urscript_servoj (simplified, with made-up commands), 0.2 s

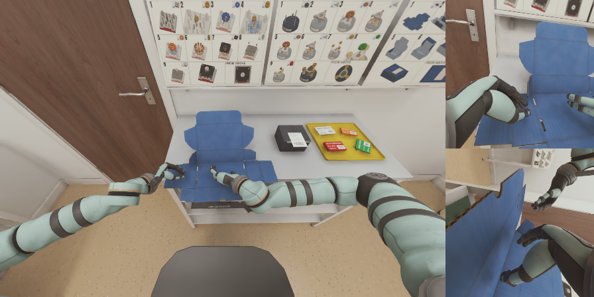R joints 54 42 -84 119 -3 -59 44, 437 -4 30, 81 0 -59, 12 98 17, 60, tips 13 5 104, 18 75 105, 3 81 105. L joints 16 62 -40 130 27 -47 123, 410 155 54, 18 -74 -65, -96 -28 5, 2, tips 13 -32 104, 18 -46 105, 3 -47 105. Torso joints 284. Base. Head 0 45. Camera 117 1 549, 65 0 -76, 0 -100 0
right: servoj([0.9382, 0.7255, -1.4690, 2.0687, -0.0561, -1.0379, 0.7598])
right: rq_move(64)
right: set_thumb([0.013, 0.005, 0.104])
right: set_index([0.018, 0.075, 0.105])
right: set_middle([0.003, 0.081, 0.105])
left: servoj([0.2705, 1.0891, -0.7010, 2.2744, 0.4697, -0.8217, 2.1477])
left: rq_move(248)
left: set_thumb([0.013, -0.032, 0.104])
left: set_index([0.018, -0.046, 0.105])
left: set_middle([0.003, -0.047, 0.105])
set_torso([0.284])
set_base([0.000, 0.000, 0.0000])
set_head([0.0005, 0.7801])

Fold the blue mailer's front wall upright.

right: servoj([0.8505, 0.7018, -1.3946, 2.0580, -0.1297, -1.0411, 0.8556])
right: rq_move(87)
right: set_thumb([0.013, 0.009, 0.104])
right: set_index([0.018, 0.071, 0.105])
right: set_middle([0.003, 0.076, 0.105])
left: servoj([0.1357, 1.0335, -0.6552, 2.3562, 0.3380, -0.8924, 2.1932])
left: rq_move(247)
left: set_index([0.018, -0.047, 0.105])
set_base([0.000, 0.000, 0.0002])
